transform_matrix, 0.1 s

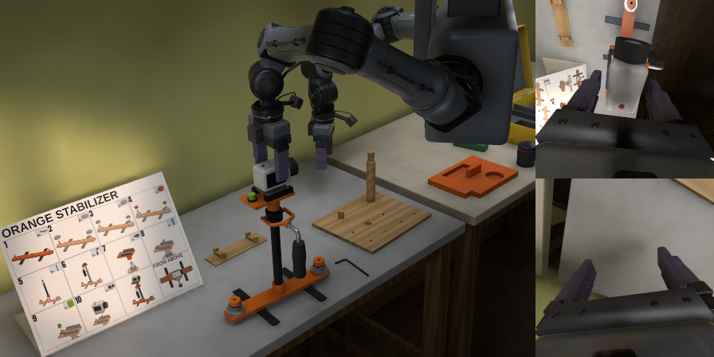R 395 -309 104, 0 0 -100, 0 100 0, 94. L 410 254 345, 0 0 -100, -75 66 0, 68. Base. Camera 38 1618 1049, 24 -86 -46, -97 -24 -6
right matrix: -1.000 0.000 0.000 0.395 0.000 1.000 -0.001 -0.309 0.000 -0.001 -1.000 0.104; gripper: 0.094
left matrix: -0.663 -0.748 0.000 0.410 -0.748 0.663 -0.002 0.254 0.001 -0.001 -1.000 0.345; gripper: 0.068
base: 0.000 0.000 0.000

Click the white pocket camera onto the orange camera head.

left matrix: -0.663 -0.748 0.001 0.410 -0.748 0.663 0.000 0.254 -0.001 0.000 -1.000 0.363
